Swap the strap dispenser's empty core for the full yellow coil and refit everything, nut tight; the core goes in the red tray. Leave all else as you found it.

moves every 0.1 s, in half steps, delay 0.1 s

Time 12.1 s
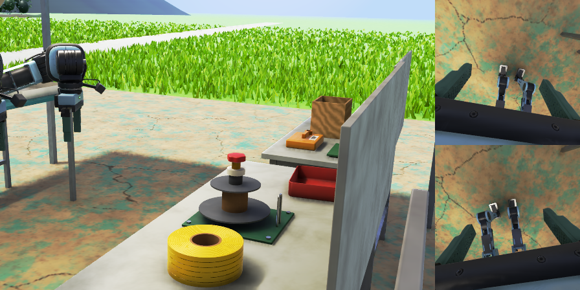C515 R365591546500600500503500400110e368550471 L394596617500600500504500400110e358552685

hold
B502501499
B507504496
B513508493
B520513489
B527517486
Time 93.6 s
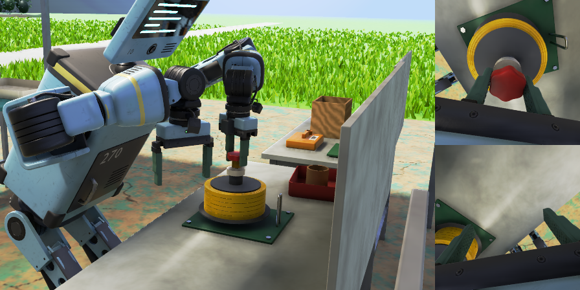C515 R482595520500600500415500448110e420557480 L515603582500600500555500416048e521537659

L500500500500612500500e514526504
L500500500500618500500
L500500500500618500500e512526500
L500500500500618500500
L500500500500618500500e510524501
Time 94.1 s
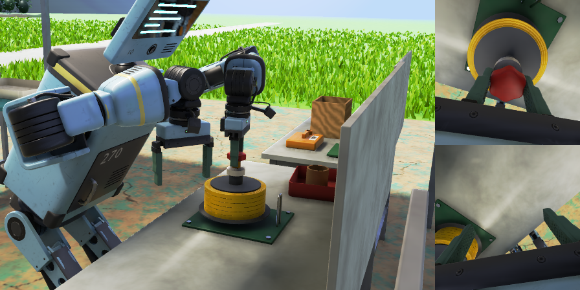C515 R482595520500600500415500448110e420557480 L515603582500600500455500411048e524544659

L500500500500616500500
L500500500500616500500e508522498
L500500500500618500500
L500500500500618500500e506520499
L500500500500618500500
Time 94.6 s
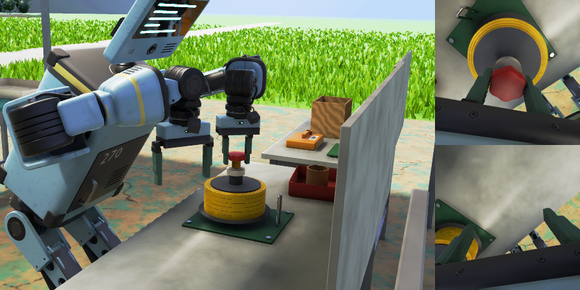C515 R482595520500600500415500448110e420557480 L514603582499600500400499501048e526550659

L500500500500616500500e505518501
L501500502500616500500
L500500500500618500500e503514498
L500500500500618500500
L500500500500616500500
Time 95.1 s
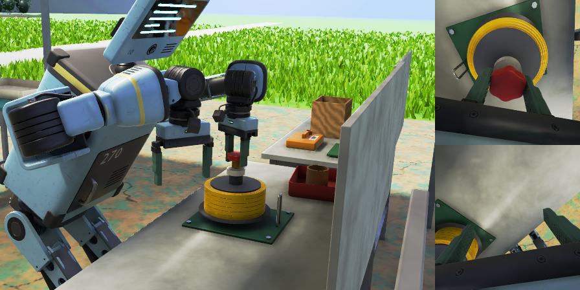C515 R482595520500600500415500448110e420557480 L514603582499600500457500590048e528555658

L500500500500618500500e503516498
L500500500500618500500
L500500500500616500500e502510499
L500500500500616500500
L500500500500618500500
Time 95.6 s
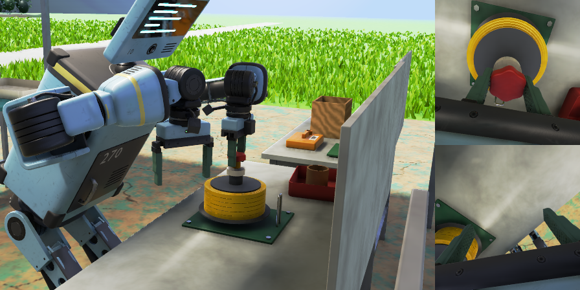C515 R482595520499600500415499448110e420557480 L514603582500600500561500579048e528560657

L500500500500618500500e502510499
L500500500500616500500
L500500500500576500500
L500500500500530500500
L500500500500506500500
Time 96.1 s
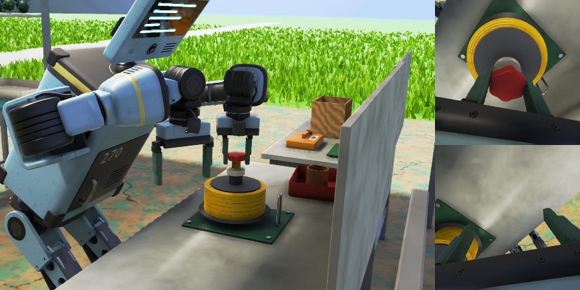C515 R482595520500600500415500448110e420557480 L514603582500600500600500501048e529562657

hold
L500500500500500500510
hold
hold
hold
